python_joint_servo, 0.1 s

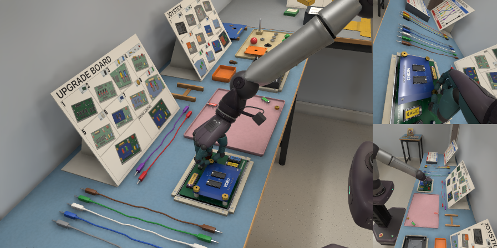R joints 18 27 29 107 31 26 -72, 522 142 29, 0 -1 -100, 60 80 -1, 3, tips 17 34 106, 18 60 108, 7 44 70, -10 40 62, -21 39 56. Torso joints 597. Base. Camera 275 859 693, 33 -75 -57, -92 -39 -3
arm.servo_j([0.309, 0.476, 0.515, 1.870, 0.536, 0.446, -1.260])
arm.gripper.move(0.003)
arm.move_thumb(0.017, 0.034, 0.106)
arm.move_index(0.018, 0.060, 0.108)
arm.move_middle(0.007, 0.044, 0.070)
arm.move_ring(-0.010, 0.040, 0.062)
arm.move_little(-0.021, 0.039, 0.056)
torso.move(0.597)
base.move(0.000, 0.000, 0.000)

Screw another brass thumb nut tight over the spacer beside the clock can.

arm.servo_j([0.220, 0.427, 0.435, 1.919, 0.547, 0.340, -1.090])
arm.gripper.move(0.000)
arm.move_thumb(0.020, 0.055, 0.094)
arm.move_index(0.023, 0.039, 0.094)
arm.move_middle(0.007, 0.044, 0.067)
arm.move_ring(-0.010, 0.040, 0.059)
arm.move_little(-0.021, 0.039, 0.054)
